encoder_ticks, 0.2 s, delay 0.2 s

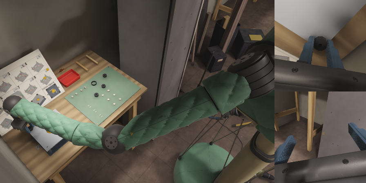R joints -44 21 -20 101 164 -29 -7, 243 -120 693, 80 58 -14, 59 -73 34, 110. L joints 37 50 -14 49 48 -89 7, 770 868 938, 1 0 -100, -49 87 0, 25. Torso joints 890. Base. Camera -17 894 1983, 44 -45 -78, -69 -72 3
1546,2284,1824,3201,3913,1713,1968,110,2471,2616,1884,2610,2592,1034,2130,25,890,0,0,2048

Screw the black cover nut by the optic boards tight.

1546,2283,1824,3200,3913,1713,1968,110,2483,2648,1798,2617,2657,1062,1564,0,891,0,0,2048
